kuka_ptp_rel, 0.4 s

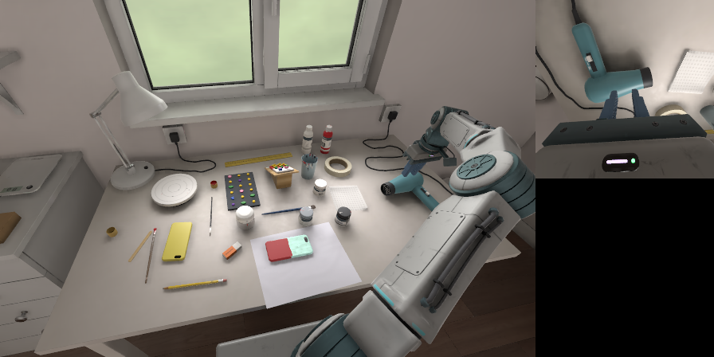R joints 67 56 43 59 -31 69 -34, 536 -488 867, 15 1 -99, -3 100 0, 25. Torso joints 404. Base. Head -11 42. Camera 5 133 1422, 72 -14 -67, -20 -98 0

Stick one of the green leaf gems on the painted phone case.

PTP_REL {A1 -7.03, A2 -5.42, A3 -3.96, A4 8.61, A5 1.61, A6 -6.12, A7 19.93}
GRIP(35.7)
